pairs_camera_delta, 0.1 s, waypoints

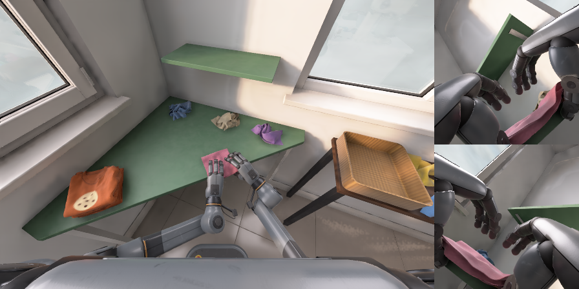R 67 100 701, -59 -20 78, -32 -83 -45, 70, tips 17 3 123, 27 89 125, 6 89 125, -16 89 121. L 2 123 683, -4 -38 92, -7 92 38, 69, tips 17 -4 123, 27 -89 125, 6 -89 124, -16 -89 121. Base. Head 0 50. Camera 1406, 0 -64 -77

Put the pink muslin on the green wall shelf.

R: position x=+0 y=-2 z=-2 rotation rx=+0.1 ry=+0.0 rz=+0.0 grip=-1 thumb thumb_x=+0 thumb_y=+0 thumb_z=+0 index index_x=+0 index_y=-1 index_z=+1 middle middle_x=+0 middle_y=+0 middle_z=+0 ring ring_x=+0 ring_y=+0 ring_z=+1 | L: position x=+0 y=-2 z=-3 rotation rx=-0.4 ry=+0.0 rz=+0.0 grip=-1 thumb thumb_x=+0 thumb_y=+0 thumb_z=+0 index index_x=+0 index_y=+1 index_z=+0 middle middle_x=+0 middle_y=+0 middle_z=+0 ring ring_x=+0 ring_y=+0 ring_z=+0 | base forward=-1 left=+0 turn_left=+0.0 | head pan=+0.3 tilt=-0.1
